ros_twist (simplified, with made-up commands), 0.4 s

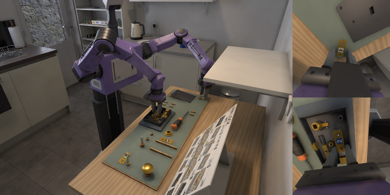R 385 0 46, 0 0 -100, -98 -20 0, 27. L 500 360 42, 0 -1 -100, -83 56 0, 37. Base. Camera 983 -720 679, -59 63 -50, 74 67 -3

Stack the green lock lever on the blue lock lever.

right_twist: {linear: {x: 0.033, y: -0.112, z: 0.080}, angular: {x: 0.00, y: -0.01, z: -1.00}}
right_gripper: {position: 0.040}
left_twist: {linear: {x: 0.000, y: 0.000, z: 0.000}, angular: {x: 0.00, y: 0.00, z: 0.00}}
left_gripper: {position: 0.037}
cmd_vel: {linear: {x: 0.000, y: 0.000}, angular: {z: 0.000}}
